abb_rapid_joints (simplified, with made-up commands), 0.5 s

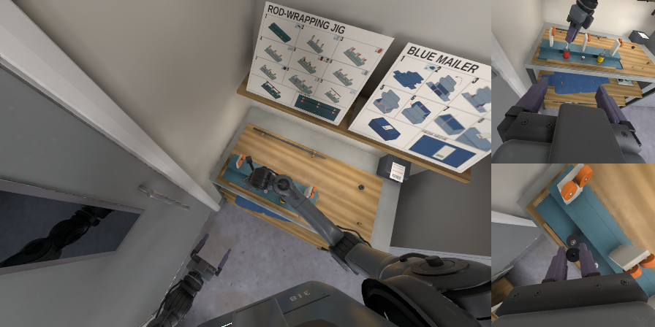R joints -2 12 -23 100 -28 -75 -142, 425 -111 141, 28 8 -96, 27 -96 0, 26. L joints -52 31 -15 120 -16 4 -2, 200 104 201, 60 -68 -42, -75 -66 0, 94. Torso joints 650. Base. Camera 213 -17 957, 34 -11 -93, -31 -95 0
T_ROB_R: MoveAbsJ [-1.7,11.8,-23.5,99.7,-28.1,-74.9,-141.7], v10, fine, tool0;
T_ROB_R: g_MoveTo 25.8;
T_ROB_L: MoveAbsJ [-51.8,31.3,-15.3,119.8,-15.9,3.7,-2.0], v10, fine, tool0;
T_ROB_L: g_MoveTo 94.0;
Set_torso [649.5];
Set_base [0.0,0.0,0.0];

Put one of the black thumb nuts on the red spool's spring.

T_ROB_R: MoveAbsJ [1.8,12.4,-26.4,93.9,-26.1,-71.4,-141.2], v60, fine, tool0;
T_ROB_R: g_MoveTo 15.3;
Set_base [0.1,0.1,0.0];
